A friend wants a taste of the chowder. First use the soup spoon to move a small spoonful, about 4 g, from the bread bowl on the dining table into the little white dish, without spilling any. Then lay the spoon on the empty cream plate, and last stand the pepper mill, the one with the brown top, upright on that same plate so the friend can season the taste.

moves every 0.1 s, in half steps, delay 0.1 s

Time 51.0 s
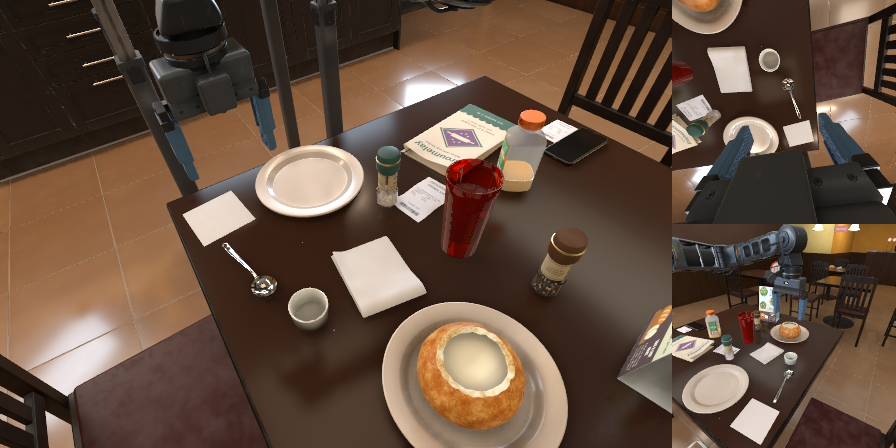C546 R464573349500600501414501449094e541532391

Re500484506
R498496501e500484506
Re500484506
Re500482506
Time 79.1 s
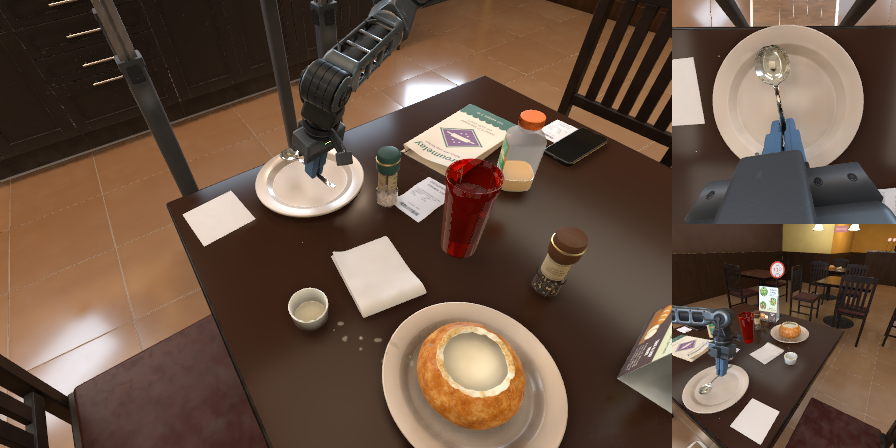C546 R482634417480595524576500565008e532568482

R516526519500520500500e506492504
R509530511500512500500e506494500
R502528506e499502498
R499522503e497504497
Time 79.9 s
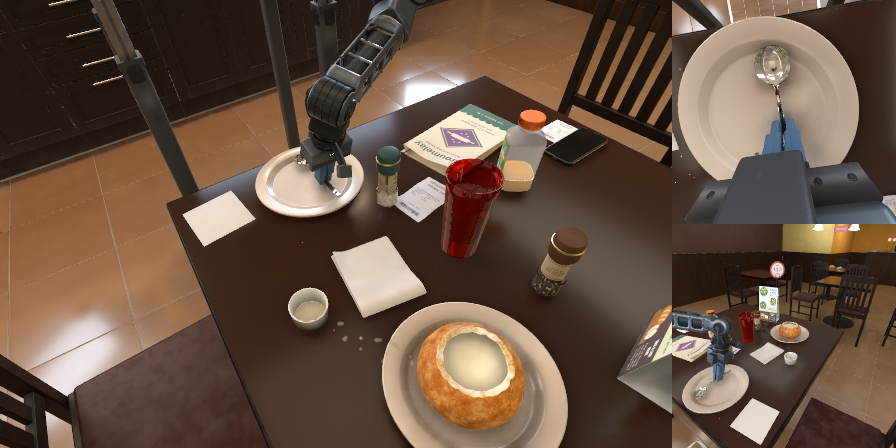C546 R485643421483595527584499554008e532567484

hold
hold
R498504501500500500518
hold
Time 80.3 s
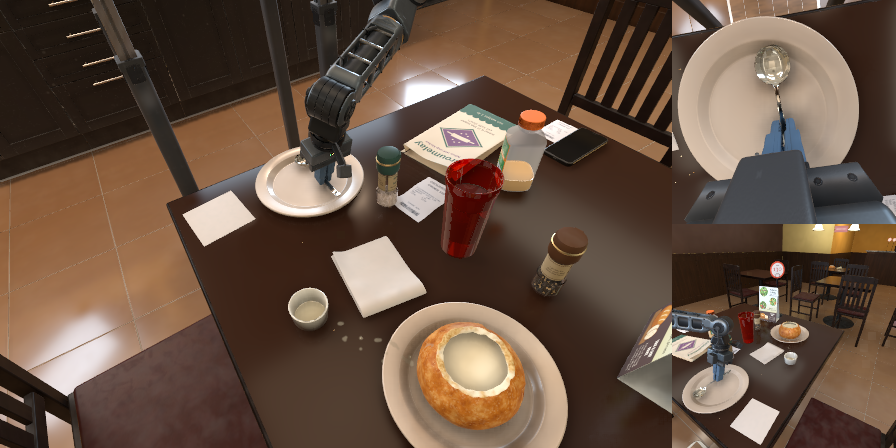C546 R485643421483595527584499554008e532568484

hold
hold
hold
hold
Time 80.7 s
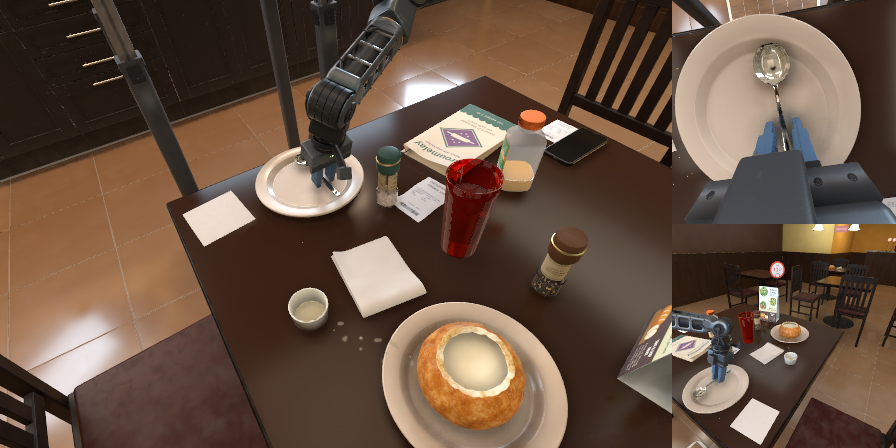C546 R485644420483595527584499554026e532568483

hold
hold
hold
R498486501
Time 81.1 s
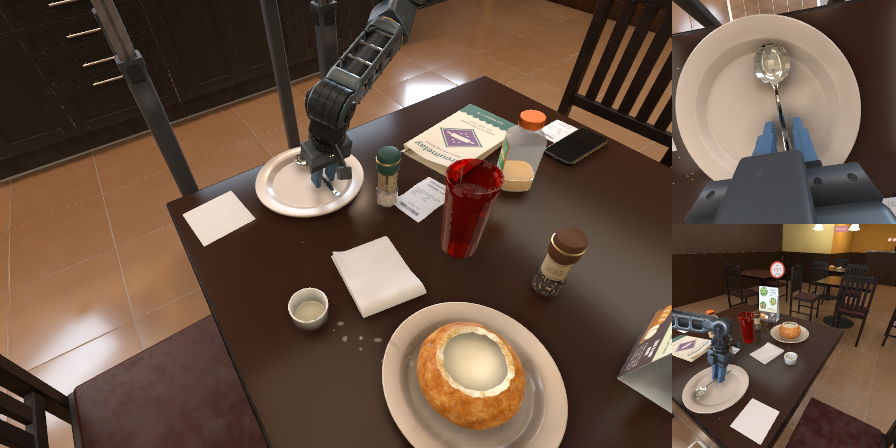C546 R485643420483595527584499554026e532568483

R500474500
R506456500500498500500e499496513
R514440498500492500500e493498525
R531430496500484500500e497490529
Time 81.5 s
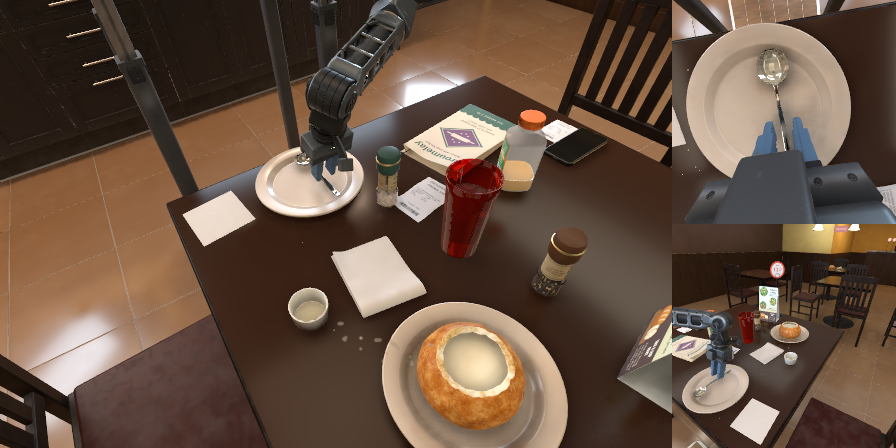C546 R486637420483595527583499555026e532567484

R547428494500476500503e503482529
R562430492501470502500e504478531
R573432490501464502500e507474527
R577434488501460502500e516464524
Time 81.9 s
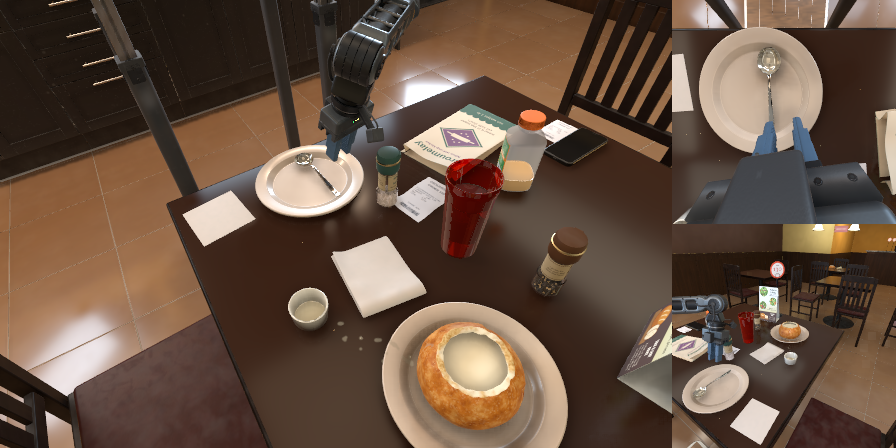C546 R497623419478595523572500570026e532564491

R577434488503460501504
R577434488503462501500
R579436487500462500500e503486512
R580442485500460500500e498498505
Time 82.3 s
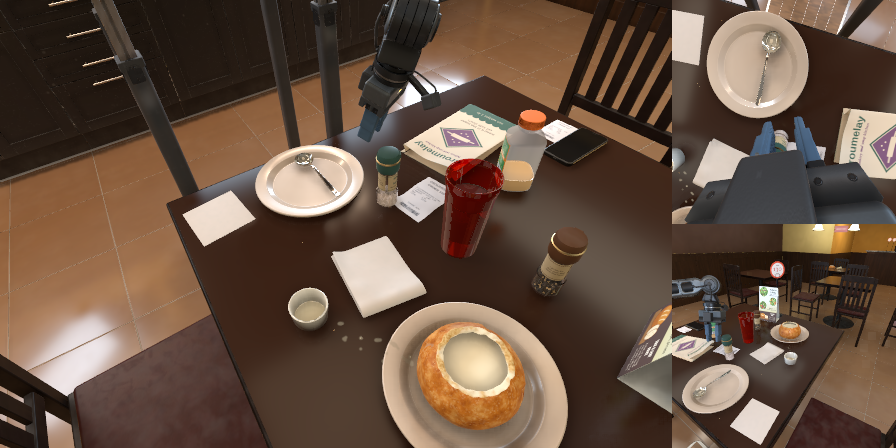C546 R514609416471594517549500587030e535557495

R580452478501460502506e495514489
R582466469501462502500e495528472
R583478460500462500505e496534458
R585490455500460500500e499534449
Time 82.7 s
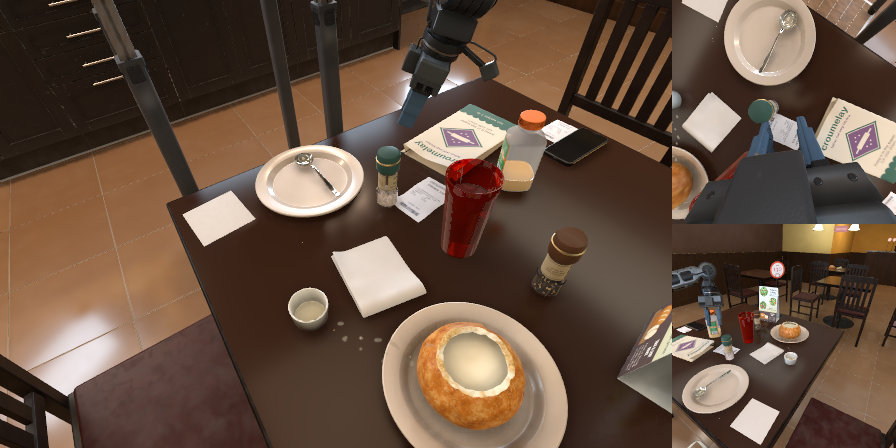C546 R531600410467594508523500597040e534559493

R586496450500460500505e502530441
R583500445501462502500e506526435
R581500439500462500504e513514432
R576500432500462500500e517506430
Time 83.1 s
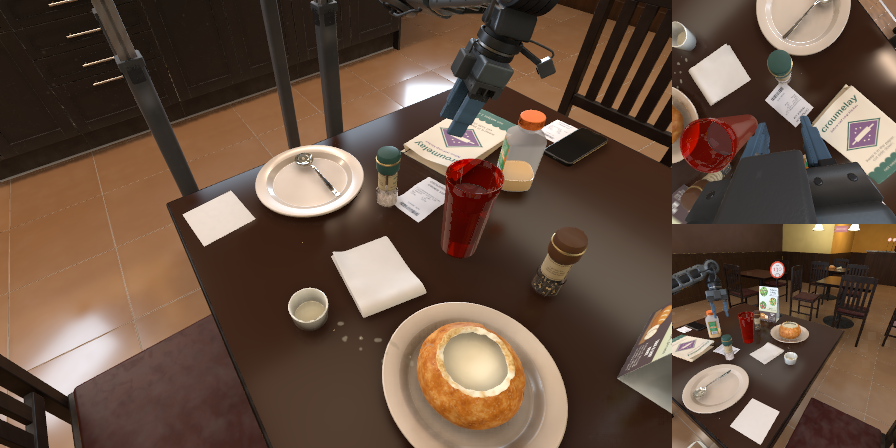C546 R550599399464593498495500600049e535565482

R571500426500460500505e522498431
R567500421500460500500e523494428
R568500418499460498505
R563500416501462497500e521486424
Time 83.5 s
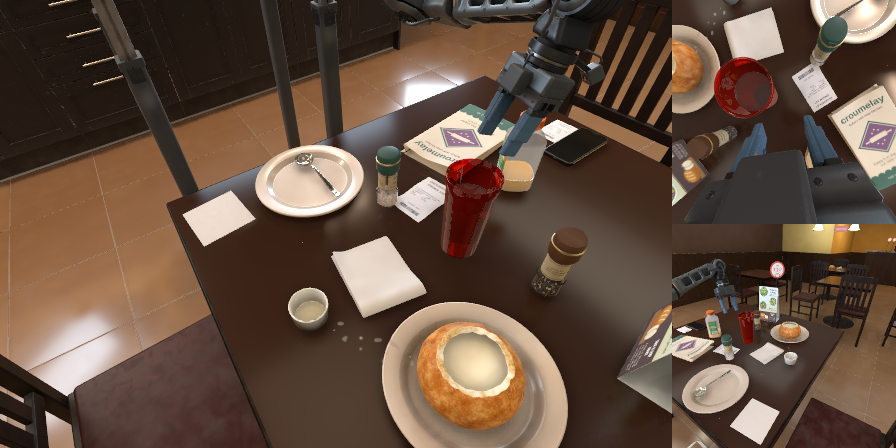C546 R565599383465593488467500594059e539565467

R560500413499462498505
R553500407499460498500
R549498407499460498505
R544502407499462498500e507482422
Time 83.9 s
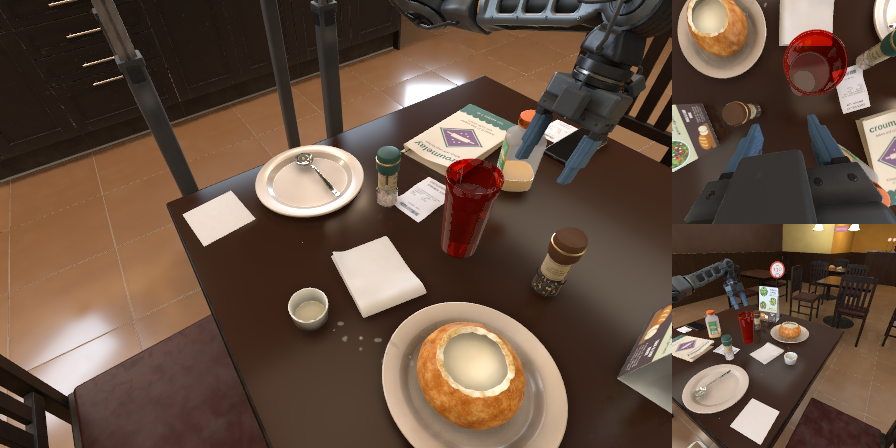C546 R578599365469593479442499582069e543561452

R538510413499466498500e502484426
R526520427499472498500e499486440
R519526445498478496500
R508526467498486496500
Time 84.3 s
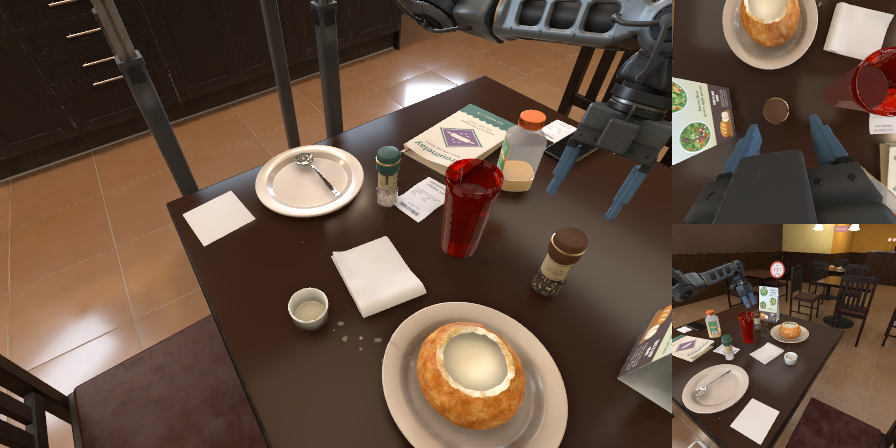C546 R585602348474593472425499567070e545557437

R500522483499494498503
R497512493
hold
hold
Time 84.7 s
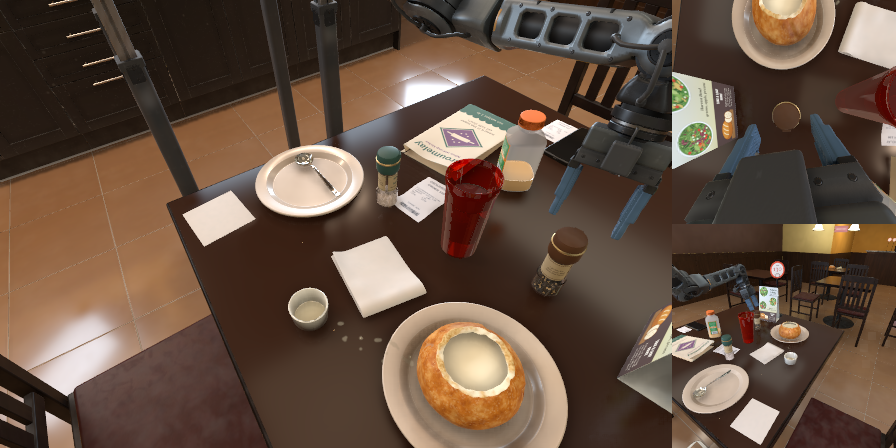C546 R586607345476593471422500563073e544557433

hold
hold
hold
R490502496
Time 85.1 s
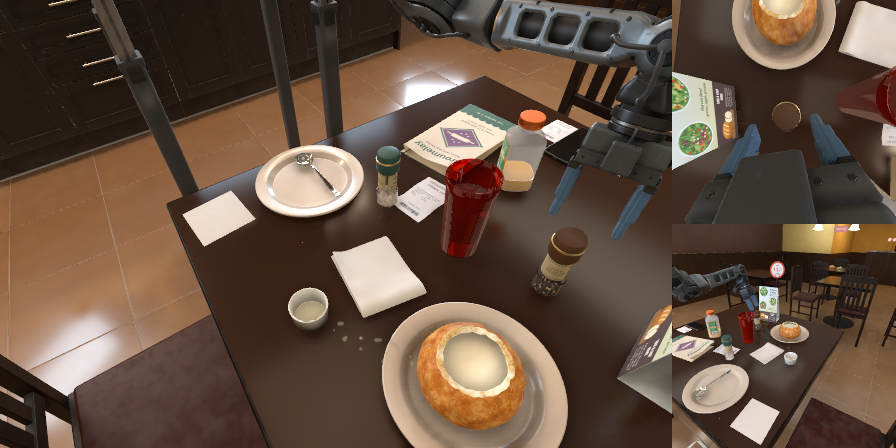C546 R586607345476593471423500563073e544558433

R482508488
R475526482
R475542480
R477558486
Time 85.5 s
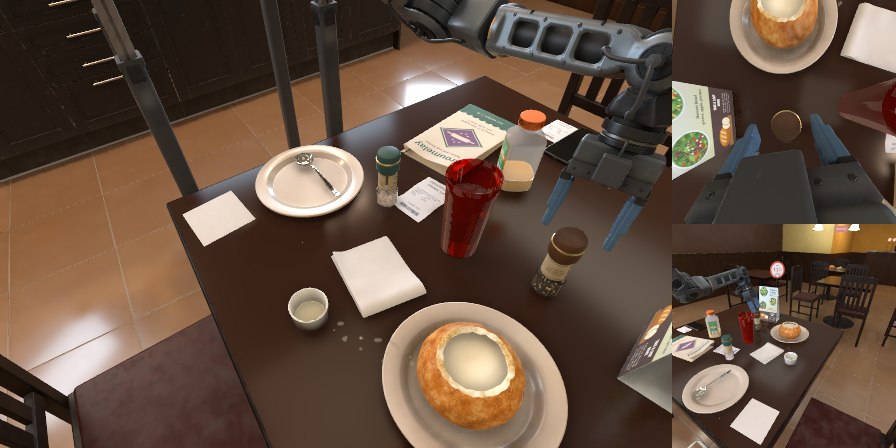C546 R582611342476593471423500563073e542559432

R486566493
R493560499
R496546502
R499528503
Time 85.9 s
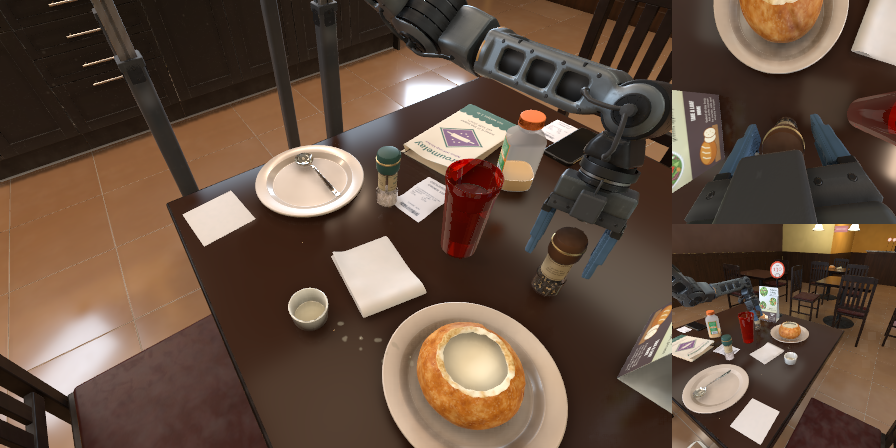C546 R580624340476593471422500563073e539563429

R498512501
hold
R498498501
hold
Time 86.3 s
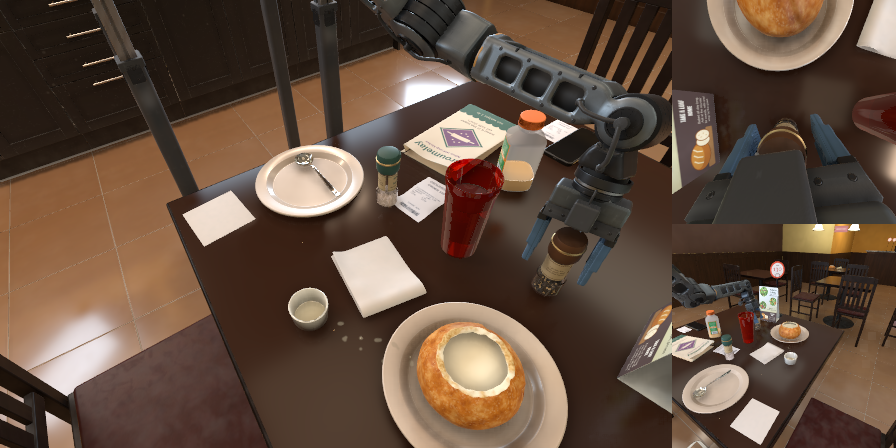C546 R580627340476593471422500563073e538564428

hold
R498496501500500500460
R498496501500500500460
R498496501500500500460
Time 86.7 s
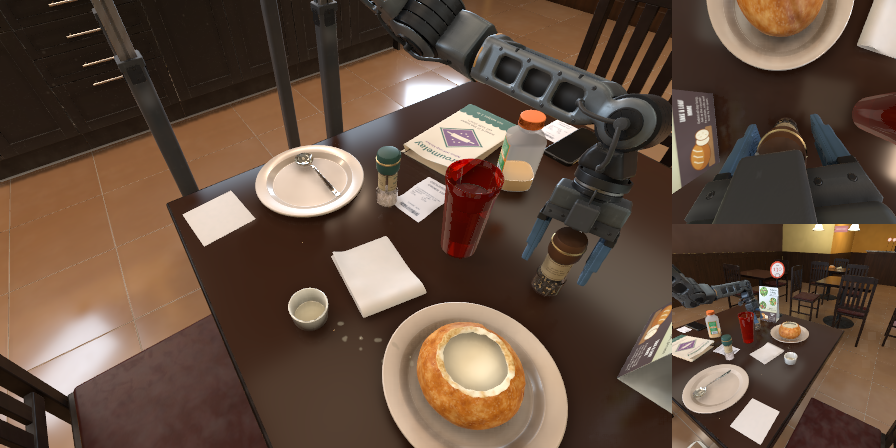C546 R580628340476593471422500563073e538564428

hold
R498496501499500498460
R498496501499500498460
R496496502500500500460
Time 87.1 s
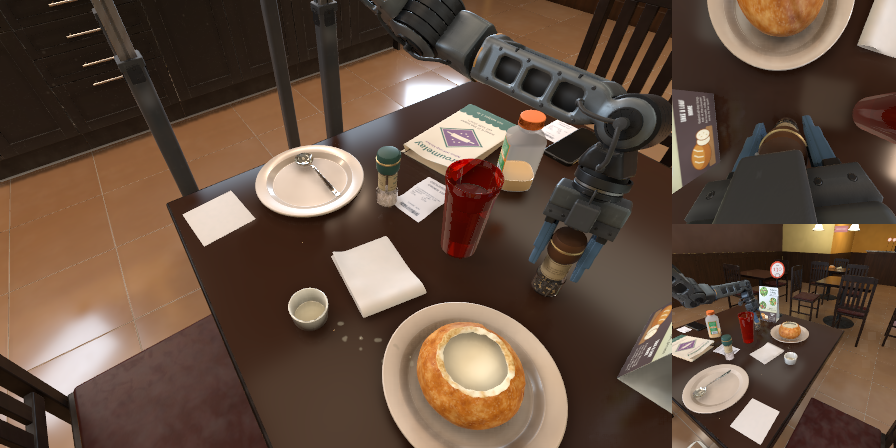C546 R580627340477593471422501563049e538564428

R496496502500500500490
R498496501500500500490
R498496501500500500490
hold
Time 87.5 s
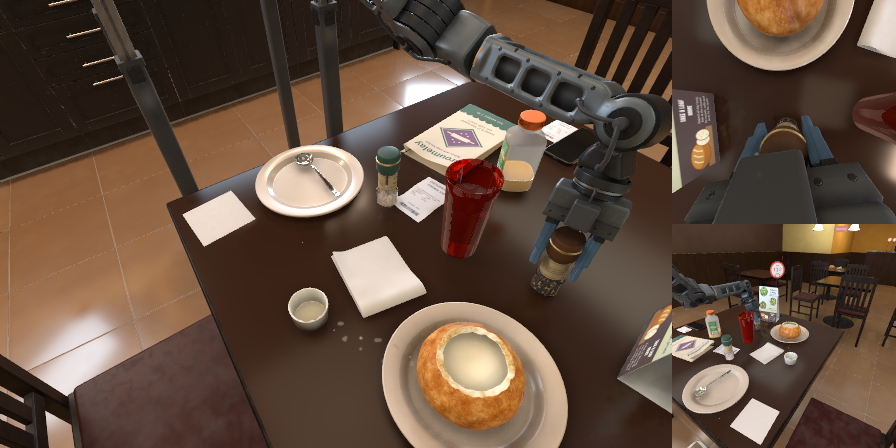C546 R580627340477593471422500563048e538564428

hold
hold
hold
hold
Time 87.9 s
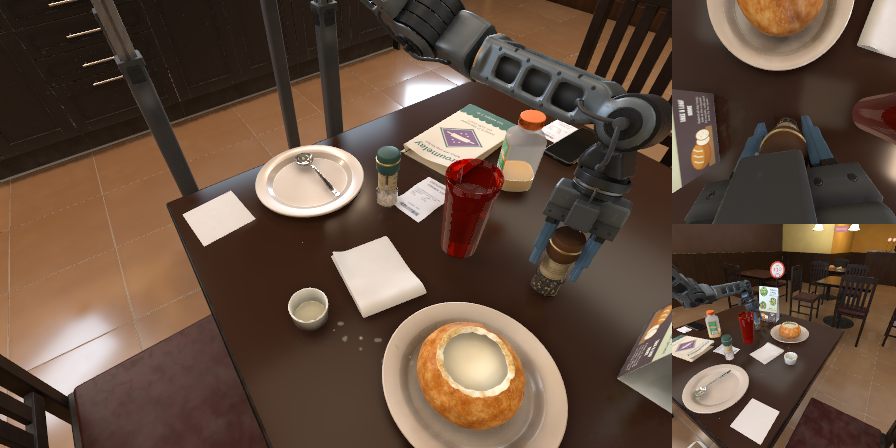C546 R580627340477593471422500563048e538564428

R498488501
R496478500
R490460497500504500500
R479446496500506500500e511490511
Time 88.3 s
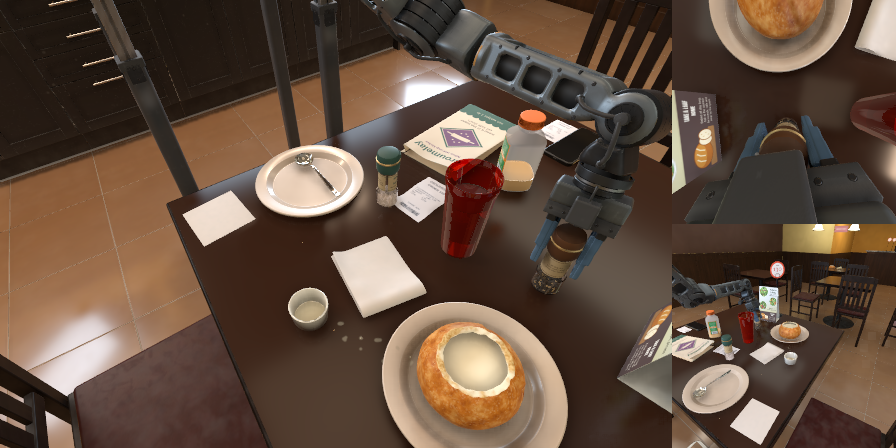C546 R580625340477593471423500563048e538564428

R459434491500512500500
R441432487500516500500
R421442480500520500500
R407454479500522500500
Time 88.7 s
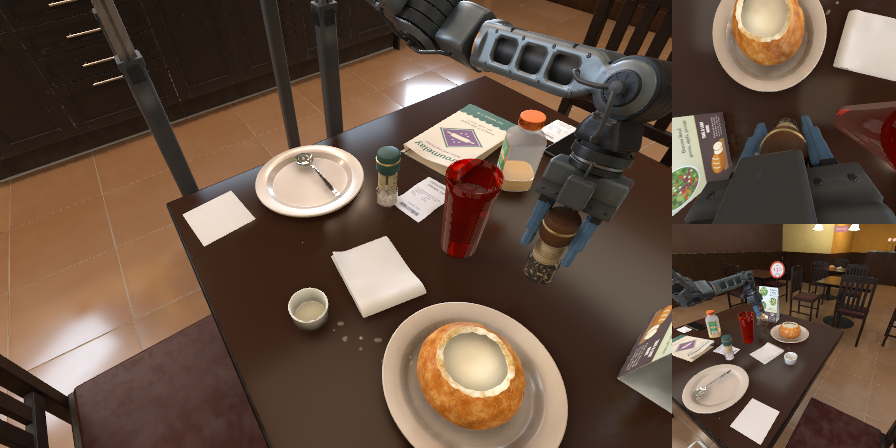C546 R570613338474593473429501570048e539563431

R397470481500524500500
R392482484501524502500e483520496
R390488495501524502500e482522503
R392490511501526502500
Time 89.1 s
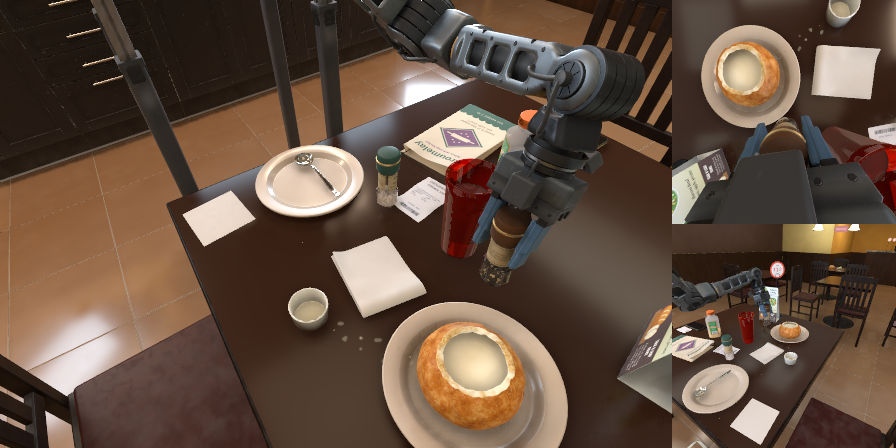C546 R550608334470593478442500581048e536567430

R396492531498528501500
R400496547498530501500
R402498557501532502500e476532538
R406498562501534502500e499510546
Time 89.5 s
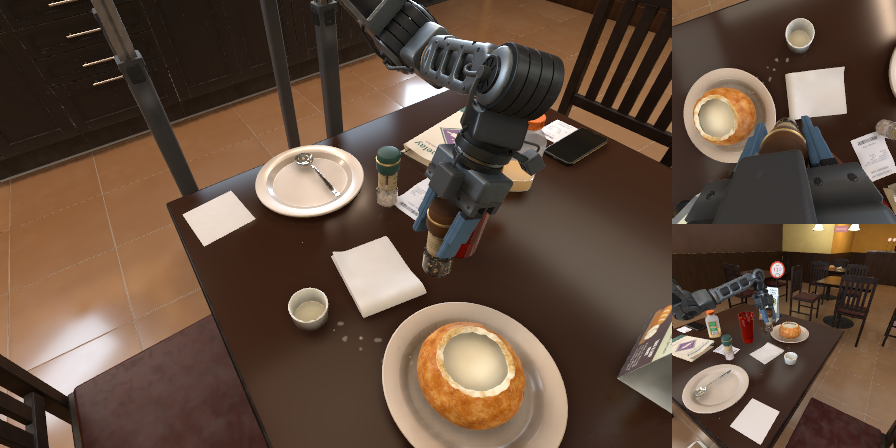C546 R528608341467593484459501591048e530574435

R412500570500534500500e518492555
R417502577500534500500e524484559
R421504582501536502500e524482559
R424506589501538502500e528472558
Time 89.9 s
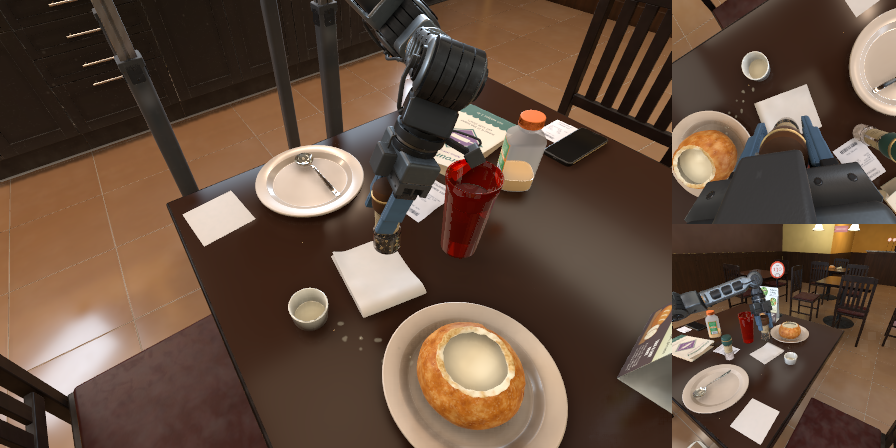C546 R510609356464593493483501599048e532574446

R429506591501538502500e519480557
R432506592501536502500e504494552
R429508591501536502500
R432508592500536500500
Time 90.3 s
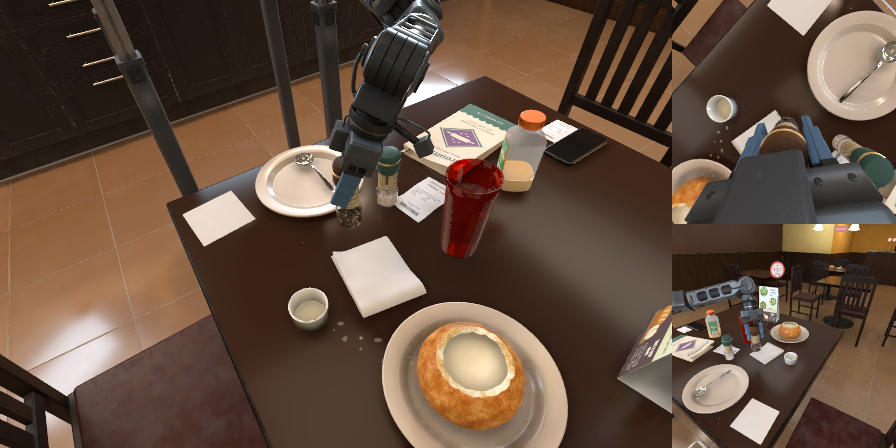C546 R495611375463593503509501600048e535571458

R437510595502534499500e508482546
R440510596502534499500e513476547
R444514596500532500500
R447518593500530500500e489498552
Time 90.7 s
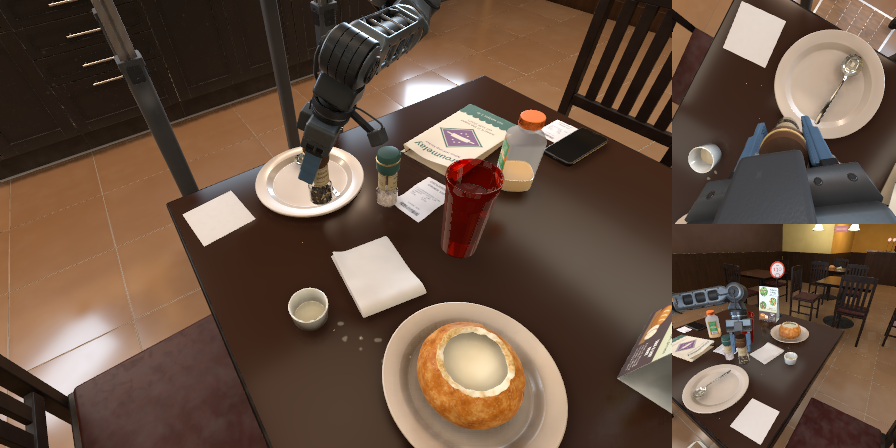C546 R482614395465593512534500594048e535569468

R456526578502524499500e482506546
R463532563502518499500e486502536
R474538543500510500500e493498526
R485538526e494500517
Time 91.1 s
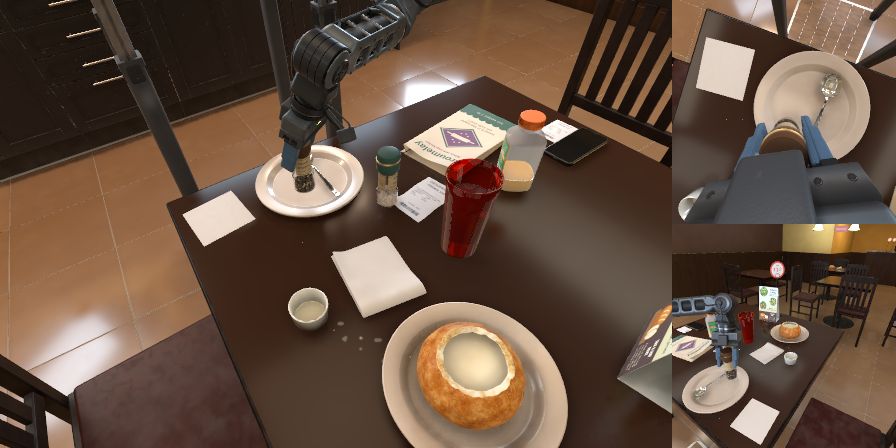C546 R473620410468593518548500588048e533569478

R492530512500502500500e493502509
R496520506
R499512503
R498504501
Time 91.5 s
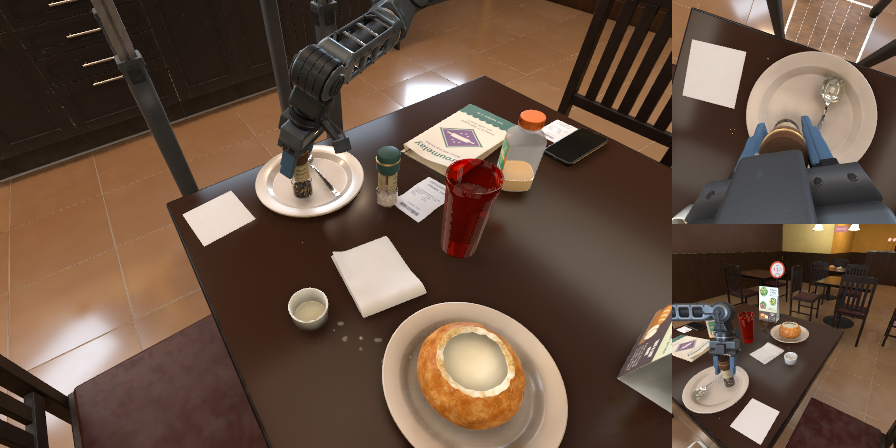C546 R472627412468593518549500587048e531569481

hold
R498498501
hold
hold
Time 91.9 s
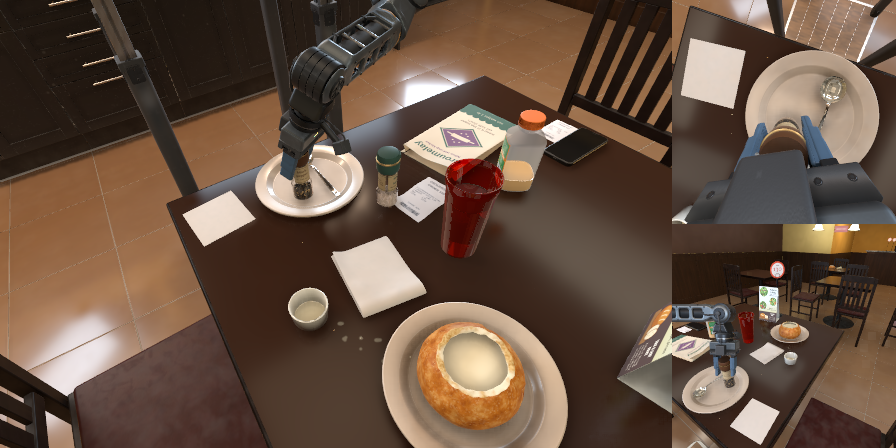C546 R472628412468593518549500587048e531569481

R498500501
R498502501
R498502501
R498504501
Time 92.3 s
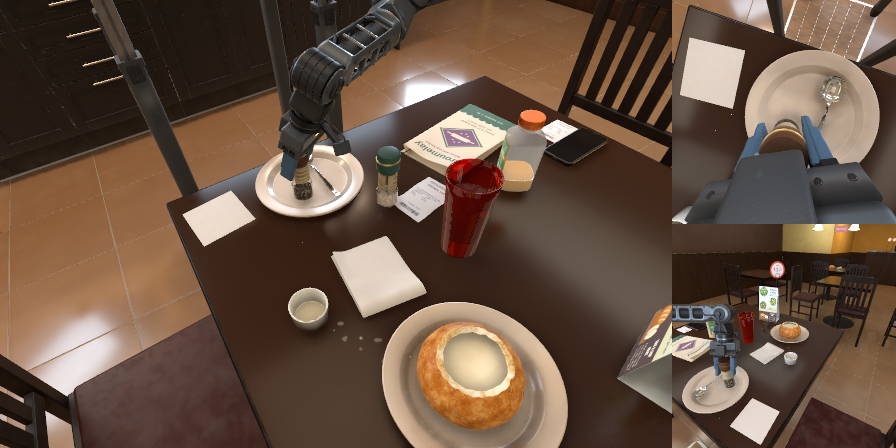C546 R472628412468593518549500587048e531569481

hold
hold
R498506501500500500524
hold
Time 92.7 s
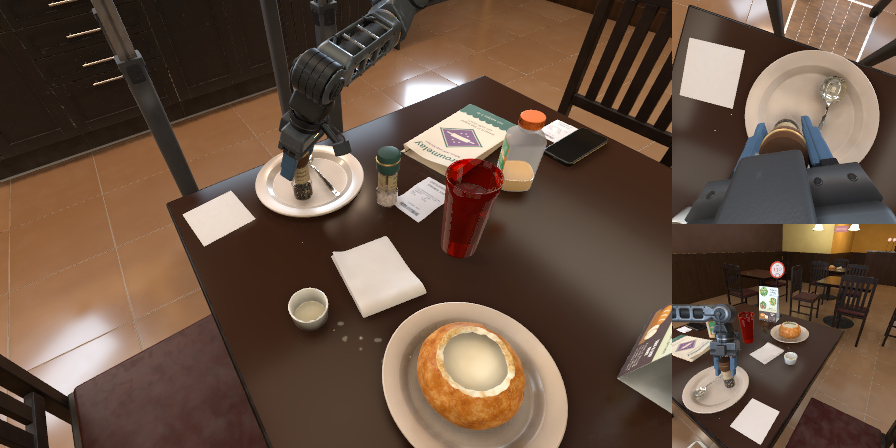C546 R472628412468593519549499587048e531569480

hold
hold
hold
hold
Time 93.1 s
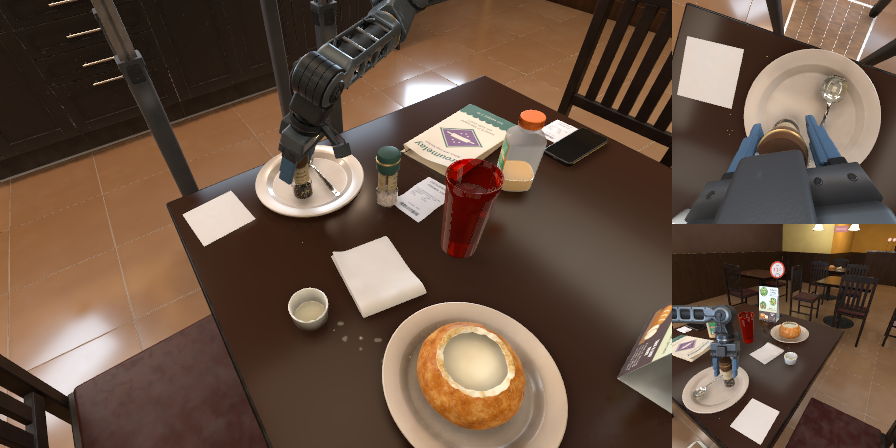C546 R472629412468593519549499587064e531569480

hold
hold
R500492500
R504482498
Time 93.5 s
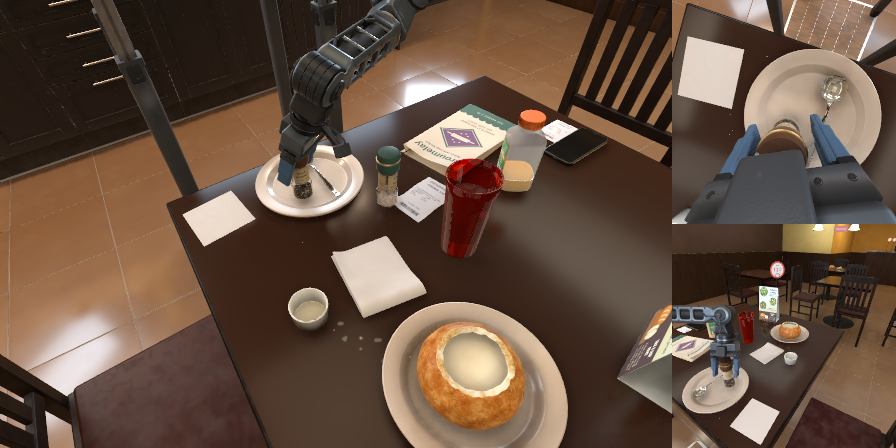C546 R472629412468593519549499587072e531569480

R511464495
R518446491e511492495
R523430487e501502497
R524418486e501502493
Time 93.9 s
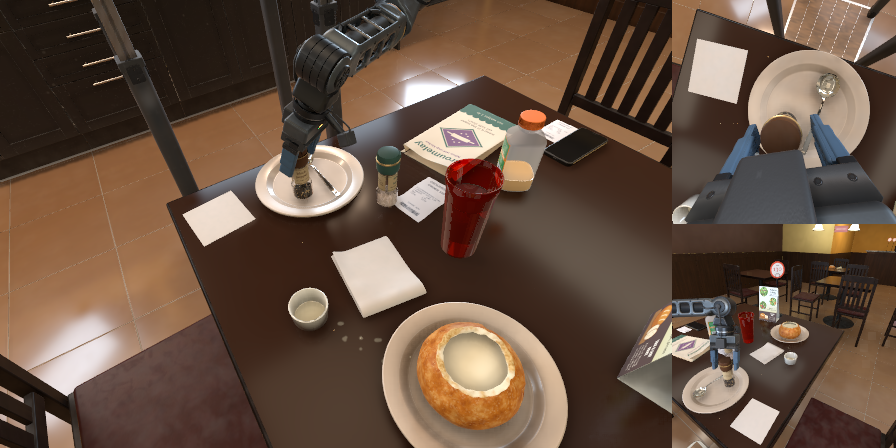C546 R475621410468593519549500587072e533568480

R524416486e501504487
R521420489e504504483
R516434491e508502482
R510456494
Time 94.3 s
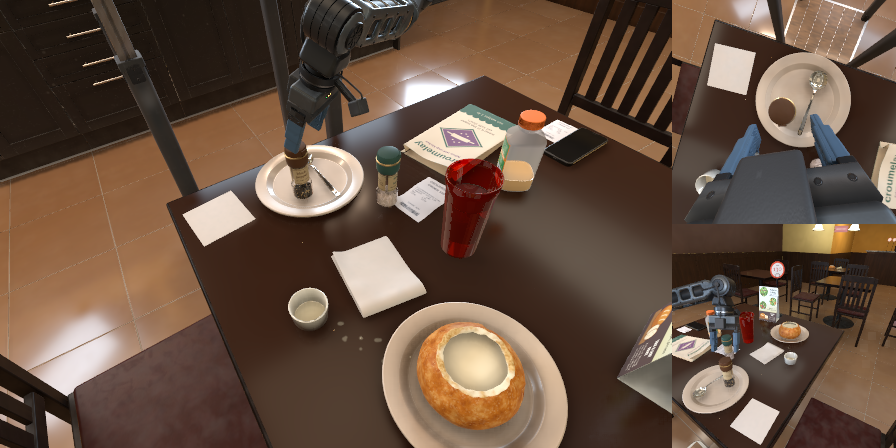C546 R480604408468593518549500587072e533569478

R506476498
R500488500
hold
hold
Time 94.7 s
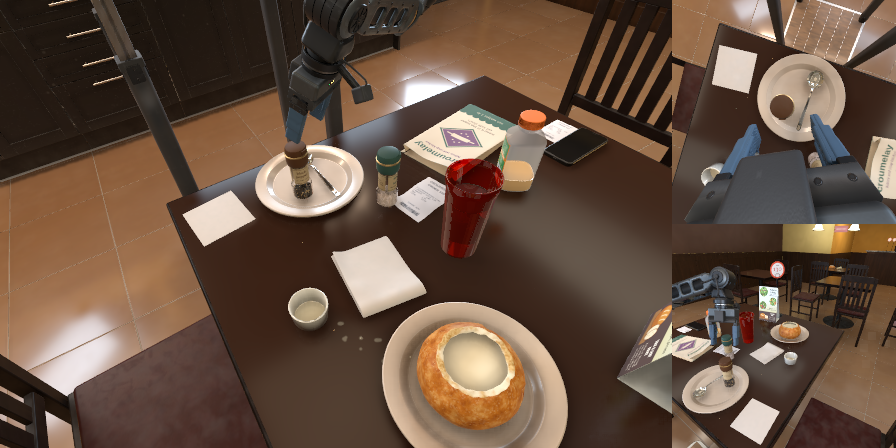C546 R481600407468593519549500587072e535568475

hold
hold
hold
hold
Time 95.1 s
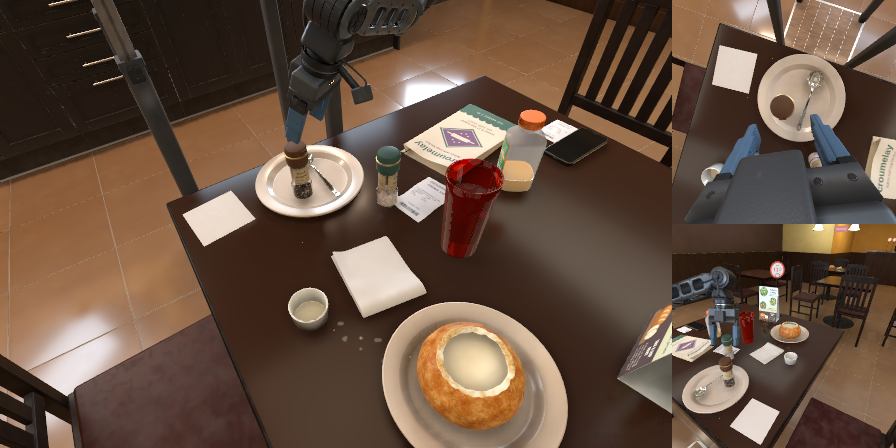C546 R481600407468593519549500587072e535568475

hold
hold
hold
hold
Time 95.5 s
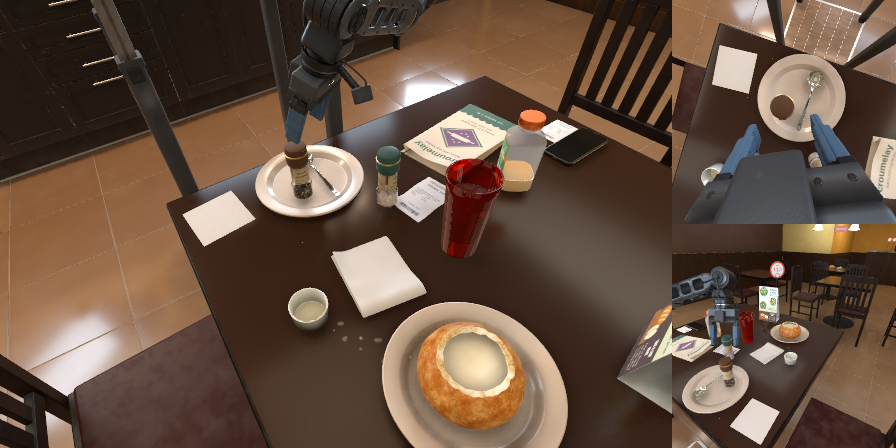C546 R481600407468593519549500587072e535568475

hold
hold
hold
hold
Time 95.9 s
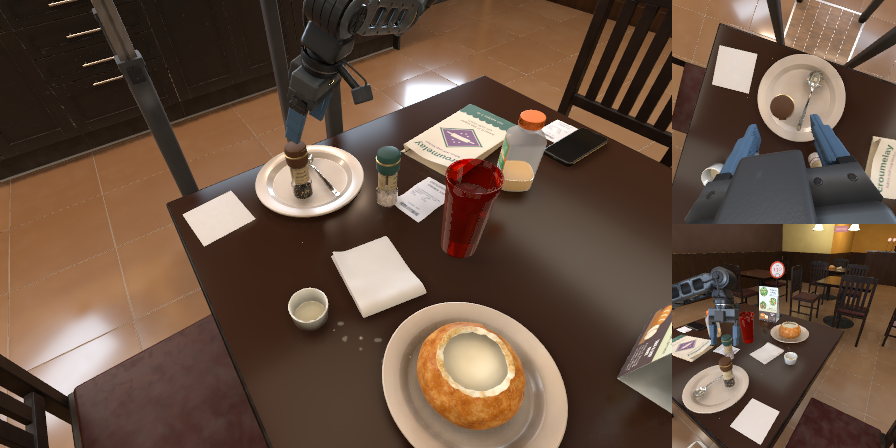C546 R481600407468593519549500587072e535568475

hold
hold
hold
hold
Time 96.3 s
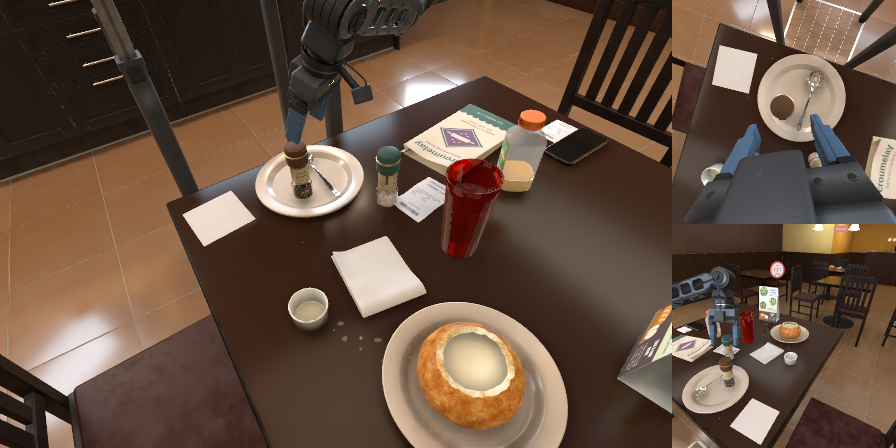C546 R481600407468593519549500587072e535568475

done
